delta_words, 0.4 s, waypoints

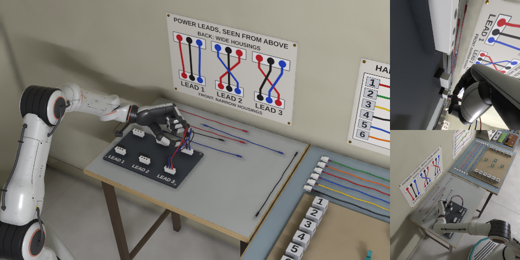R -105 1190 1357, 65 39 -65, 70 1 71, 0, tips 25 55 155, 26 75 157, 9 64 89, -14 62 80, -31 59 72. Base. Camera 2030, -4 64 77, 100 6 0

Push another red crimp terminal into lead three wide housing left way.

R left 1 down 1 away 1t504520488i504480487m500500500r500500500l500500499
